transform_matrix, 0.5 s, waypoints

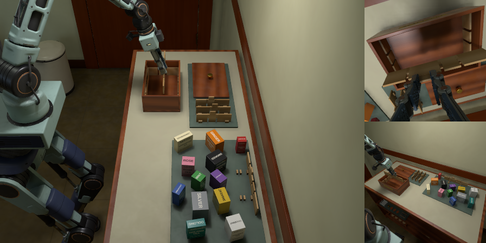R 470 329 167, 31 3 -95, 1 100 3, 23. Base. Camera 528 -906 1077, 1 71 -71, 100 -1 1
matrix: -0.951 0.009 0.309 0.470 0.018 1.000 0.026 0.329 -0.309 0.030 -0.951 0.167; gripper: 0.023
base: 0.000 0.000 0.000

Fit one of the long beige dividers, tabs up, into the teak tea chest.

matrix: -0.951 0.009 0.308 0.471 0.015 1.000 0.017 0.328 -0.308 0.020 -0.951 0.157; gripper: 0.010
